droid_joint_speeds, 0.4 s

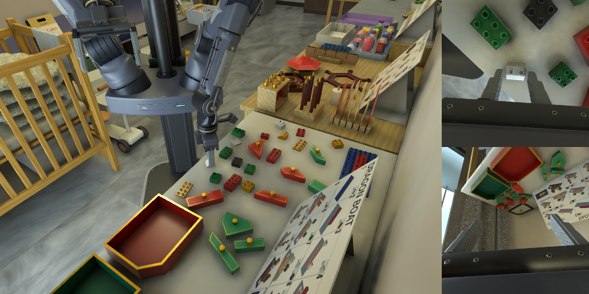R joints -13 13 27 100 -49 51 45, 494 -53 437, 63 12 -77, -19 98 0, 110. L joints 1 50 4 117 -62 27 -22, 392 160 34, 0 0 -100, 99 13 0, 39. Torso joints 544. Base. Camera 1154 158 692, -78 4 -63, 8 100 -3

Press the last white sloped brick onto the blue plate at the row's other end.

[0.00, 0.00, 0.00, 0.00, 0.00, 0.00, 0.00, 0.00, -0.03, 0.09, -0.07, -0.02, -0.08, -0.08, 0.08, 0.64, 0.000, 0.000, 0.000, 0.000]
